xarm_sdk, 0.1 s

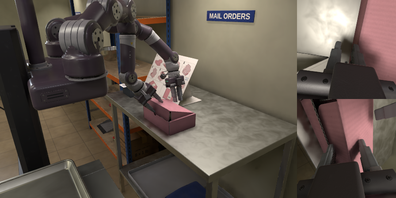R 431 17 102, 64 2 -77, 77 2 64, 50. L 588 53 86, 1 -26 -97, -100 -2 0, 24. Base. Camera -108 -891 560, 44 81 -37, 87 -49 -4
right.set_servo_cartesian([430.8, 16.9, 102.2, 140.4, 0.1, 91.8])
right.set_gripper_position(454)
left.set_servo_cartesian([588.1, 52.9, 86.4, -179.8, -15.0, -89.1])
left.set_gripper_position(213)
base.move(0.0, 0.0, 0.0)

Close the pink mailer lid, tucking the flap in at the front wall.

right.set_servo_cartesian([425.1, 17.5, 99.4, 150.0, 0.0, 91.8])
right.set_gripper_position(458)
left.set_servo_cartesian([586.8, 66.1, 118.2, -179.9, -15.0, -89.2])
left.set_gripper_position(94)
